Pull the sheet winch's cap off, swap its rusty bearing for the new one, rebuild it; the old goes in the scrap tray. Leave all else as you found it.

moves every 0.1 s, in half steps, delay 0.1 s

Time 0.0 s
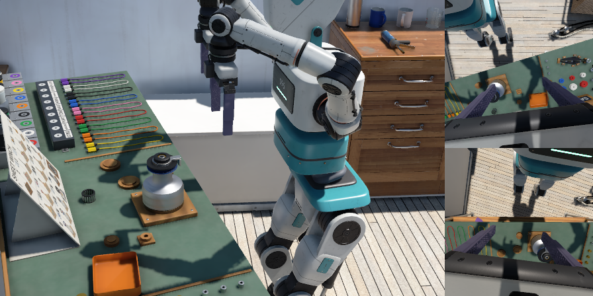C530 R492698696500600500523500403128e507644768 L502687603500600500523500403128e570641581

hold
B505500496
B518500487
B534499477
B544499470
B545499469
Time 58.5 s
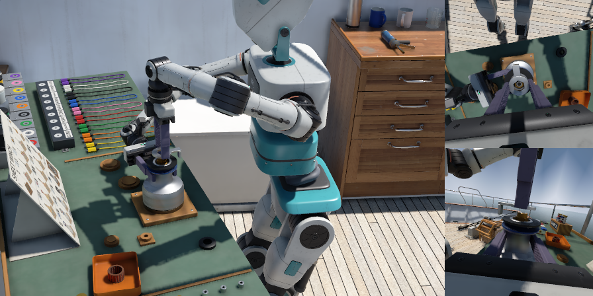C530 R461751638549502413413500451058e470722752 L459734641500600500535500406052e506659584

L501522501
L501516501
L500512500
L500508500
hold
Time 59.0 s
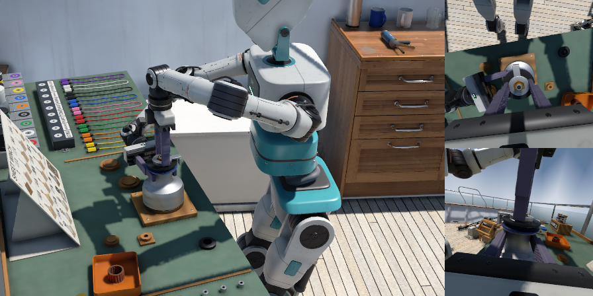C530 R461751638549502413413500451058e470722752 L459740641500600500535500406052e505662583

hold
L500500500500500500514
hold
hold
hold
hold
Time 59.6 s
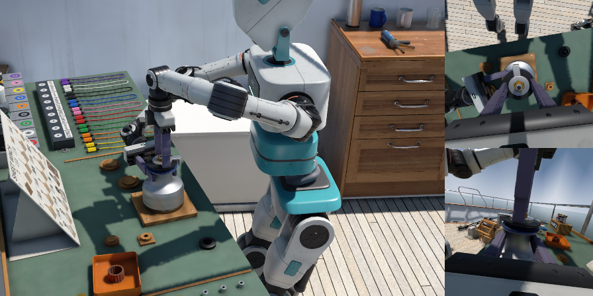C530 R461751638549502413413500451058e470722752 L459740641500600500535500406066e505662583

hold
L501492501
L501478501e507486505
L501462499
L505446493
L515450481500498500500
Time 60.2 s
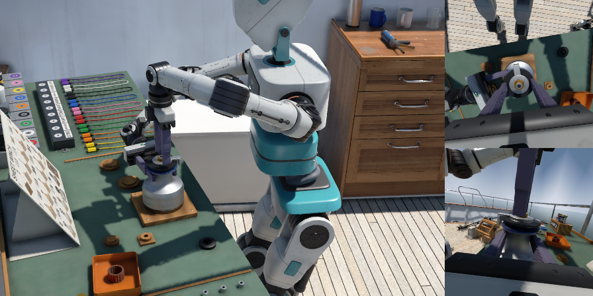C530 R461751638549502413413500451058e470722752 L459736641500600500535500406066e507659584

L529474463500496500500
L543500446500494500500
L553514431500492500500e561514440
L561522421499492499500e570524434
L564526421499492499500e574536436
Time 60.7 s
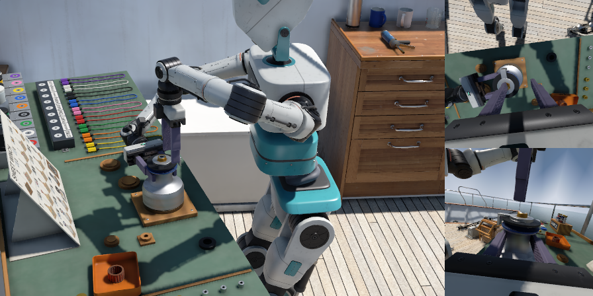C530 R461751638549502413413500451058e470722752 L468730629500600500539500408066e518660573

L562530423499492499500e575544440
L561536424499492499500e577552445
L556548428499492499500e575560452
L552560435499490499500
L544570444499492499500
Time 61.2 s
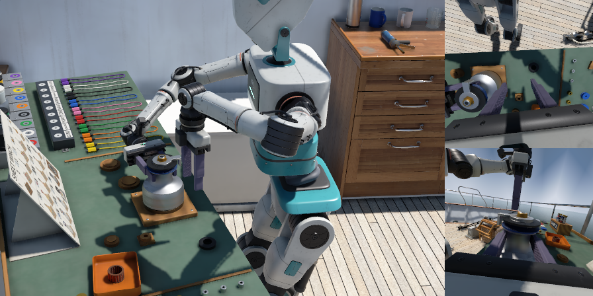C530 R461751638549502413413500451058e470722752 L484740608500600500546500411066e539673556

L536582454e552578474
L529590463e543570482
L521596473
L512588484
L506570492
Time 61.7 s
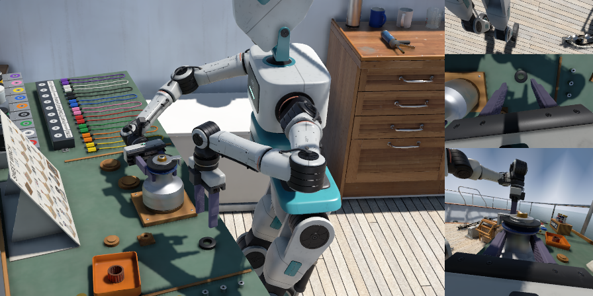C530 R461751638549502413413500451058e470722752 L493763596501600500549500413066e552692550

L503546497
L500522500
hold
L500500500
hold
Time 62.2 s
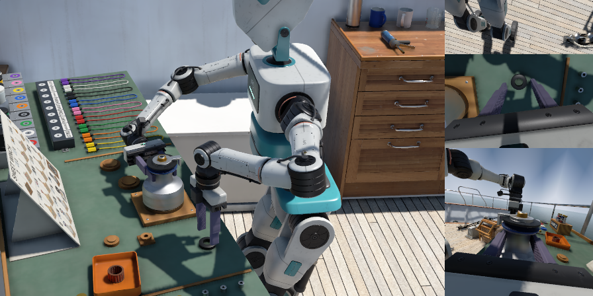C530 R461751638549502413413500451058e470722752 L494774595501600500549499413066e552694550

hold
L500508500
L500518500
L500528500
L500532500501500501460e496514498
L500524500501500501460e500514500
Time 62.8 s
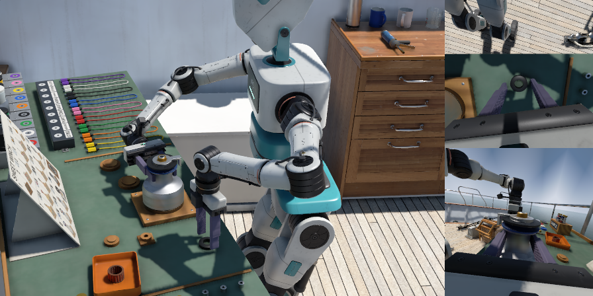C530 R461751638549502413413500451058e470722752 L494779595501600500549499413066e552694550

L500510500500500500460
L500502500500500500460
L500500500500500500490
L500500500500500500490
L500500500500500500490
hold
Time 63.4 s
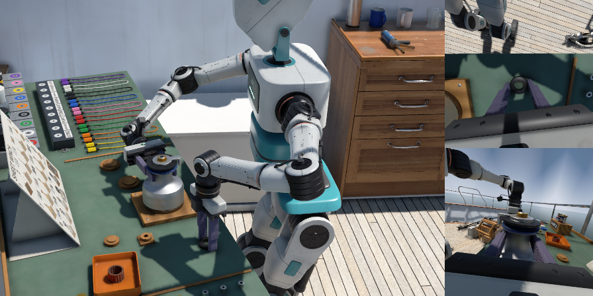C530 R461751638549502413413500451058e470722752 L494781595500600500549500413048e551696550

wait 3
L500486500
L500468500
L500440503
L497416505
L491402511
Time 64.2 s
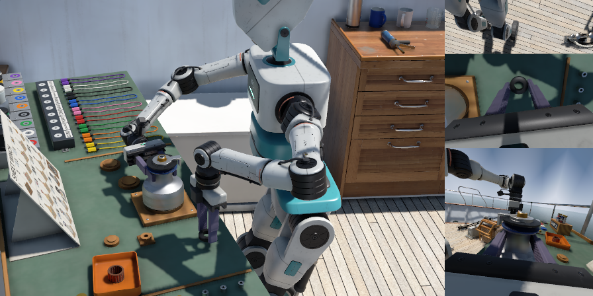C530 R461751638549502413413500451058e470722752 L494772595500600500549500413048e553695550

L486400521
L477402531
L468408539
L459418550500506500500e431440522
L453428561500512500500
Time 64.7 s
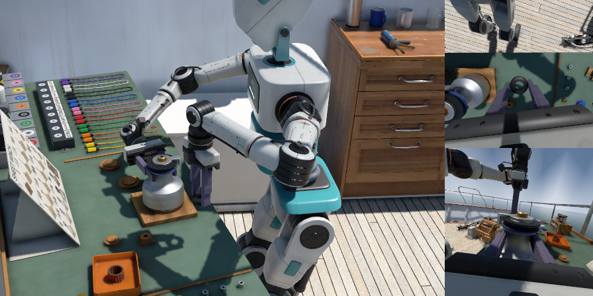C530 R461751638549502413413500451058e470722752 L488745603500600500549500413048e544687552

L447442569500516500500
L442456573500518500500
L439468579501518501500
L437476583501516501500e420464558
L436484582501514501500e424466565
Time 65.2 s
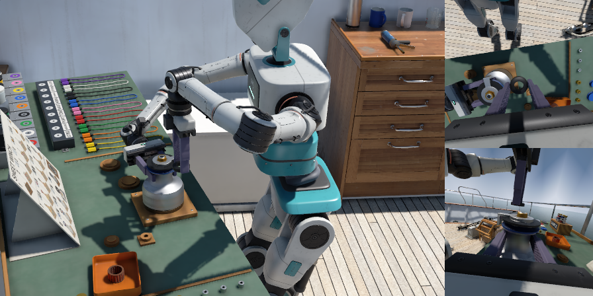C530 R461751638549502413413500451058e470722752 L473732623501600499535499406048e522672564

L436492579501514501500e430476566
L448496565501512501500e445488555
L461496549501508501500e462494542
L479498527
L492500510501502501500
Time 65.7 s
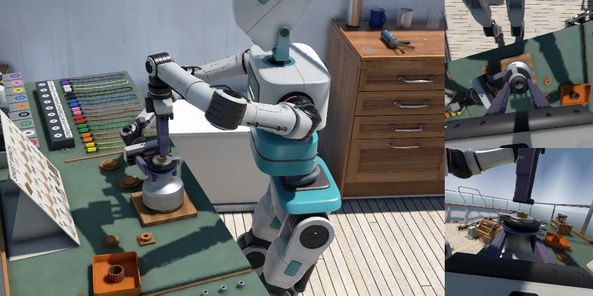C530 R461751638549502413413500451058e470722752 L459730641501600500525500403048e504667581

hold
hold
hold
hold
L500510500
L500520500
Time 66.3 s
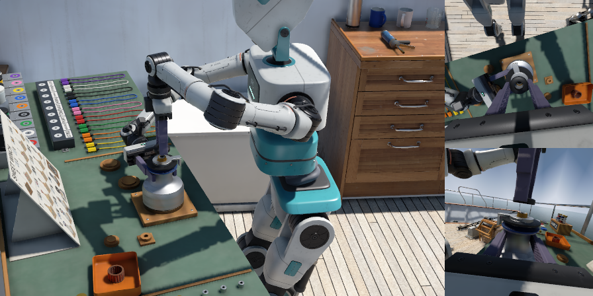C530 R461751638549502413413500451058e470722752 L459730642500600500524500403048e504667581

L501528499
L501530499
L500530500
L500528500
L501524501
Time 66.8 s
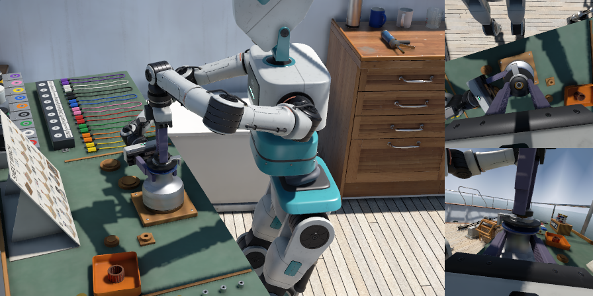C530 R461751638549502413413500451058e470722752 L459737641500600500524500403048e503670581

L501528501
L501530501
hold
L501522501
L501514501
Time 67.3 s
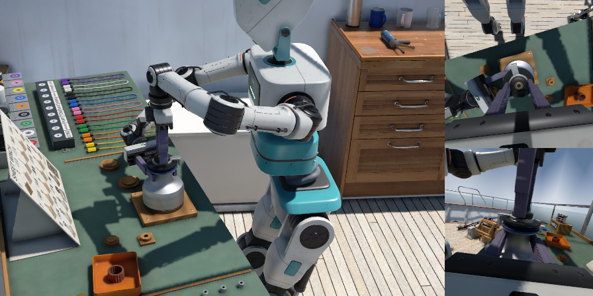C530 R461751638549502413413500451058e470722752 L459738641499600500525500403048e503670580

L501506501
L501500501
hold
L500498503
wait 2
R500496500
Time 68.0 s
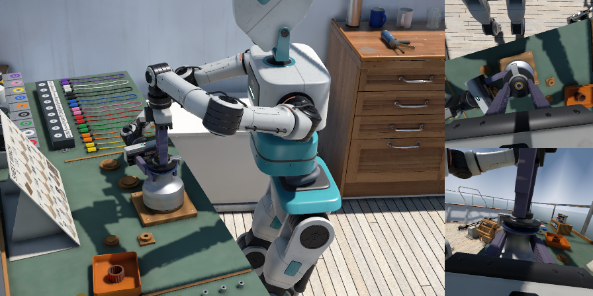C530 R461751638549502413413500451058e470722752 L459738641500600500525500403048e503670580

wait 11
R501496501500500500522 L501500501500500500522
R501500501 L501502501
hold
hold
hold
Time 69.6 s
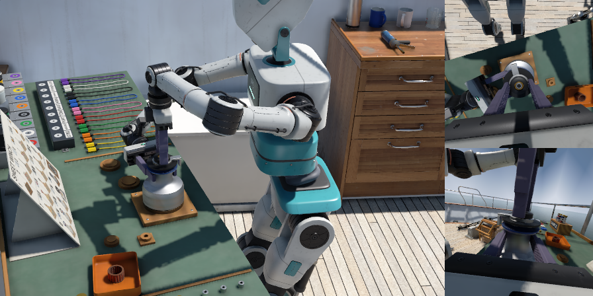C530 R461751638549502413413500451066e470722753 L459738641500600500525500403063e503670580

R500504500 L500500500
hold
R499504501 L500498500
R495502510 L500488500
R489502521 L500476500
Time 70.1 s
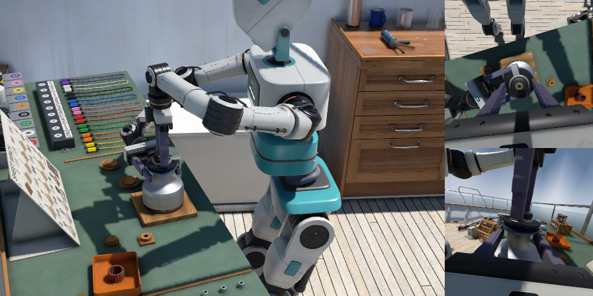C530 R461751638549502413413500451080e470722752 L459738641500600500525500403070e502670580

R477500540 L500454500
R467500556 L500436500
R461498570 L499426501
R458498576 L501430501
R458498573 L500448500
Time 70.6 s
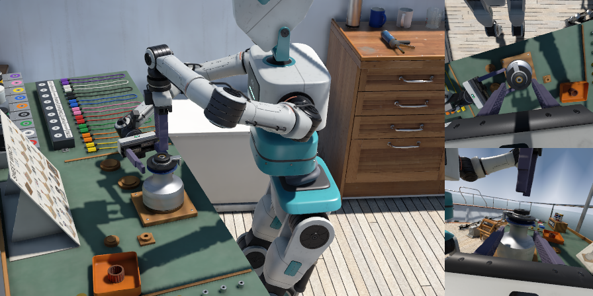C530 R453751652549502413413500451080e470722758 L459722641500600500525500403070e504666582

R464498562e499492514 L500468500e505482509
R475498544e498492507 L500486500
R484500527
R494500511 L500500500
R499500501
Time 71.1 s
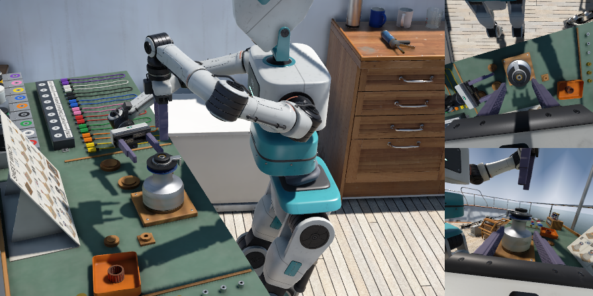C530 R446750665549502413413500451080e471720762 L459716641500600500525500403070e505662584

hold
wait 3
L499502499
R497502500
hold
R500500500 L499500501
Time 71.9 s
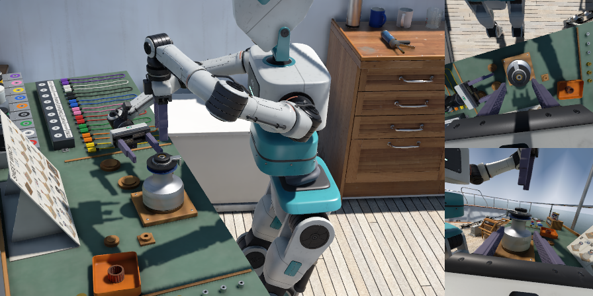C530 R445751665549502413413500451080e471720762 L459717641500600500525500403070e505662584

hold
hold
hold
hold
hold
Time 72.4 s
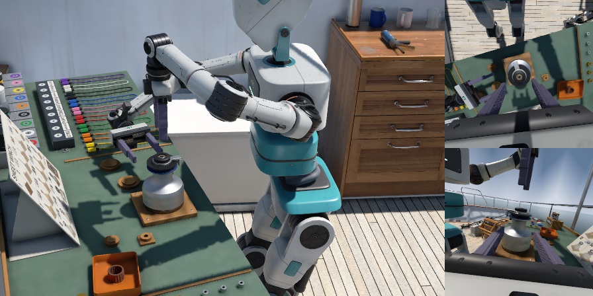C530 R445750665549502413413500451080e471720762 L458717641500600500525500403070e505662584

hold
hold
hold
hold
hold
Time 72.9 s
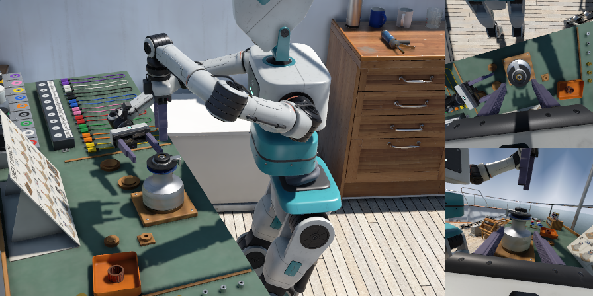C530 R445750665549502413413500451080e471720762 L458717642500600500525500403070e505662584

done
